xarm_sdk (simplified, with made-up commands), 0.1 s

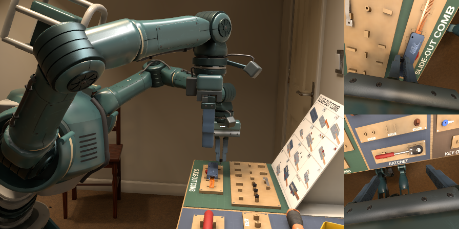R 414 -202 251, 0 0 -100, 0 -100 0, 110. L 467 275 68, 0 0 -100, -100 -2 0, 9. Base. Camera 403 -1007 432, -7 98 -18, 100 8 2
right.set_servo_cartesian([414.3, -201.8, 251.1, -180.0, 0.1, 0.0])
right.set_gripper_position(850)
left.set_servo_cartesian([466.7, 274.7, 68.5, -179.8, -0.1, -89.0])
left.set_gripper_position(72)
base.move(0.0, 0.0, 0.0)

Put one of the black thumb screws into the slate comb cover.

right.set_servo_cartesian([414.3, -201.7, 250.9, -180.0, 0.0, 0.0])
left.set_servo_cartesian([436.7, 299.3, 61.4, -179.8, -0.2, -65.1])
left.set_gripper_position(0)
base.move(0.0, -0.1, 0.0)
